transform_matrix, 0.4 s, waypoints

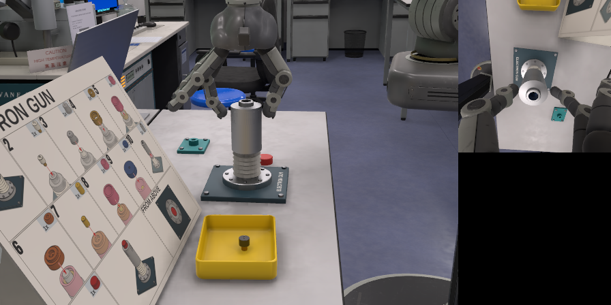R 392 489 155, 0 0 -100, 97 24 0, 62, tips 0 -44 176, 30 123 159, 0 42 178, -30 124 157. Camera 109 1430 427, 30 -89 -34, -95 -31 -2
matrix: -0.237 0.972 0.004 0.392 0.972 0.237 -0.003 0.489 -0.003 0.003 -1.000 0.155; gripper: 0.062; thumb: 0.000 -0.044 0.176; index: 0.030 0.123 0.159; middle: 0.000 0.042 0.178; ring: -0.030 0.124 0.157

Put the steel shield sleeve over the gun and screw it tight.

matrix: -0.888 0.460 0.001 0.391 0.460 0.888 -0.004 0.489 -0.002 -0.003 -1.000 0.155; gripper: 0.063; thumb: 0.000 -0.045 0.176; index: 0.030 0.125 0.157
